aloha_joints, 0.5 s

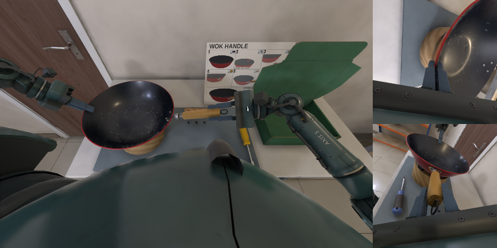R joints 33 38 -42 108 -73 58 -95, 397 -9 1019, -7 95 -31, 78 25 58, 27. L joints 57 103 -75 106 -54 57 -1, 349 437 986, 26 -49 -83, 12 -84 53, 3. Torso joints 448. Base. Head 12 55. Camera 99 15 1365, 56 12 -82, 21 -98 0
[0.990, 1.796, -1.309, 1.845, -0.934, 1.000, -0.012, 0.03, 0.568, 0.655, -0.736, 1.892, -1.276, 1.012, -1.662, 0.25, 0.448, 0.000, 0.000, 0.000, 0.210, 0.961]

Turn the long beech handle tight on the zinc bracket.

[0.990, 1.794, -1.306, 1.841, -0.932, 1.008, -0.003, 0.00, 0.675, 0.729, -0.887, 1.890, -1.171, 0.908, -0.516, 0.00, 0.447, 0.000, 0.000, 0.000, 0.210, 0.960]
